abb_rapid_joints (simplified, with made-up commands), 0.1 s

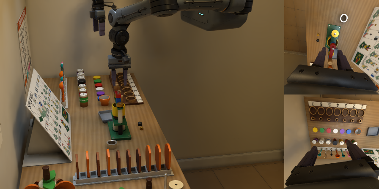R joints -13 120 -12 110 -54 18 117, 361 -534 344, 0 0 -100, 0 100 0, 94. L joints 94 7 -112 91 -68 4 70, 450 1 247, 0 0 -100, 97 -24 0, 38. Torso joints 678. Base. Camera 1014 1463 868, -38 -83 -40, -91 41 1
T_ROB_R: MoveAbsJ [-13.4,120.1,-12.4,110.5,-54.4,18.3,116.6], v10, fine, tool0;
T_ROB_R: g_MoveTo 94.0;
T_ROB_L: MoveAbsJ [94.3,7.0,-111.9,91.3,-68.4,3.8,70.0], v10, fine, tool0;
T_ROB_L: g_MoveTo 37.8;
Set_torso [678.1];
Set_base [0.0,0.0,0.0];

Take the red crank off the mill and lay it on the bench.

T_ROB_R: MoveAbsJ [-13.3,120.1,-12.5,110.5,-54.5,18.4,116.6], v10, fine, tool0;
T_ROB_L: MoveAbsJ [91.2,5.7,-114.1,87.5,-65.9,2.0,67.9], v200, fine, tool0;
Set_base [0.0,0.1,0.0];
